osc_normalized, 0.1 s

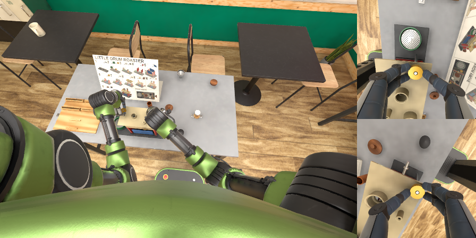R 389 154 179, 0 0 -100, -87 -50 0, 23, tips 0 -20 146, 12 19 147, -12 20 147. L 464 368 179, 0 0 -100, 100 0 0, 23, tips 0 21 146, 12 -20 147, -12 -20 146. Base. Camera 92 8 957, 40 4 -91, 10 -100 0

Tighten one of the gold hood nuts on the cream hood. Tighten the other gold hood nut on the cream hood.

[0.000, 0.000, 0.000, 0.000, 0.000, 0.000, 0.90, 0.000, 0.060, -0.021, 0.000, -0.037, -0.014, 0.000, -0.042, -0.014, 0.000, 0.000, 0.000, 0.000, 0.000, 0.000, 0.86, 0.000, -0.038, -0.011, 0.000, 0.026, -0.005, 0.000, 0.008, -0.008, 0.000, 0.000, 0.000]
